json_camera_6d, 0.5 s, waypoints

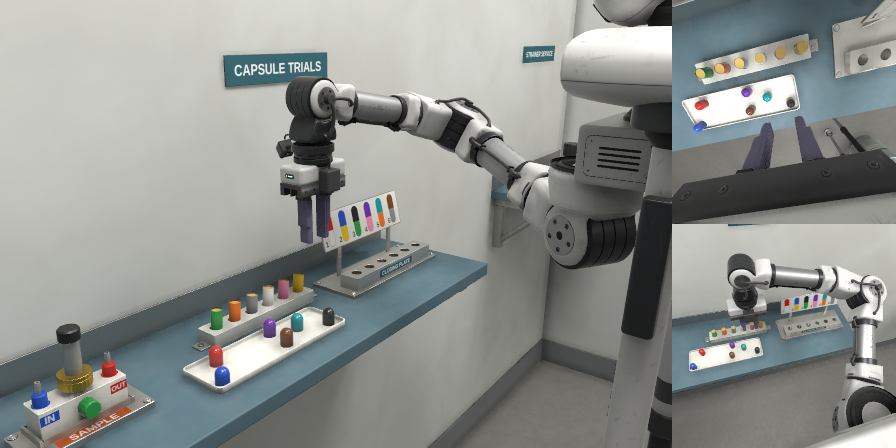R -36 15 1031, 1 96 29, 63 -23 74, 30. Base. Camera 484, 0 -96 -29
{"arm": {"position": [-0.036, 0.015, 1.031], "rotation": [-0.775, -0.174, 0.608, 0.632, -0.229, 0.740], "gripper": 0.030}, "base": [0.000, 0.000, 0.000]}

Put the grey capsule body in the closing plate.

{"arm": {"position": [-0.146, 0.098, 1.063], "rotation": [-0.775, -0.175, 0.608, 0.632, -0.229, 0.740], "gripper": 0.030}, "base": [0.000, 0.000, 0.000]}
